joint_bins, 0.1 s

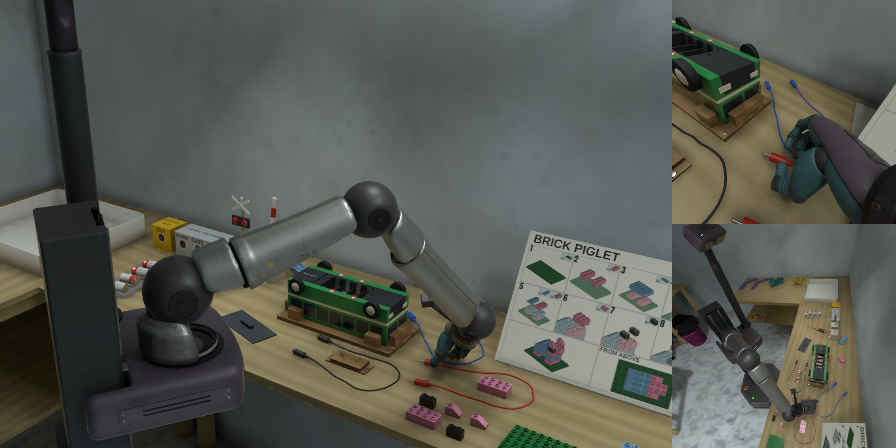R joints 4 73 1 65 60 51 -84, 634 124 15, -32 31 -90, 70 72 0, 10, tips 17 29 107, 18 65 108, 6 43 74, -10 40 66, -22 39 59. Torso joints 761. Base. Camera -160 -1169 943, 37 85 -37, 92 -39 0

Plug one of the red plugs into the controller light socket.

128 129 128 128 128 128 128 31 128 128 128 128 128 128 128 128 128 128 128 128 128 128 128 128 128 128 128
